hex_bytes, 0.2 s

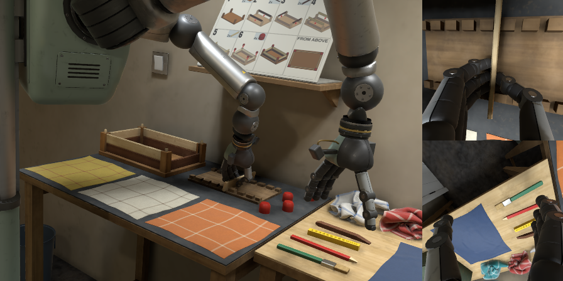R 291 313 824, 0 100 0, -47 0 88, 126, tips 0 -75 145, 23 74 147, 0 74 147, -23 74 147. L 121 448 1329, 0 91 40, 77 25 -58, 2, tips 0 11 144, 23 -9 147, 0 -9 146, -23 -9 146. Base. Camera 480, 2 24 97, 100 -9 0

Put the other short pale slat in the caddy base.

80080080080080080000080080080080080080080080080080080080080D8057D9800800800FFF800800800800800800800800800800800800800800800
